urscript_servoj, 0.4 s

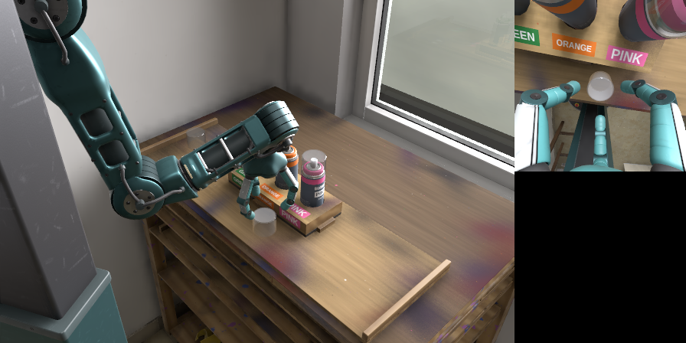R joints 54 5 109 43 -111 103, 322 -213 86, 0 -1 -100, -76 -65 0, 71, tips 0 -43 152, 38 22 153, -38 22 152. Torso joints 754. Base. Camera -454 -481 769, 76 27 -59, 32 -95 -2
servoj([0.9387, 0.0906, 1.9043, 0.7508, -1.9338, 1.7920])
rq_move(133)
set_thumb([0.000, -0.043, 0.152])
set_index([0.038, 0.022, 0.153])
set_middle([-0.038, 0.022, 0.152])
set_torso([0.754])
set_base([0.000, 0.000, 0.0000])

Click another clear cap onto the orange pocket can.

servoj([0.9416, 0.0685, 1.7918, 0.7219, -1.8366, 1.6956])
rq_move(132)
set_thumb([0.000, -0.044, 0.152])
set_index([0.038, 0.021, 0.153])
set_base([0.000, 0.000, -0.0002])
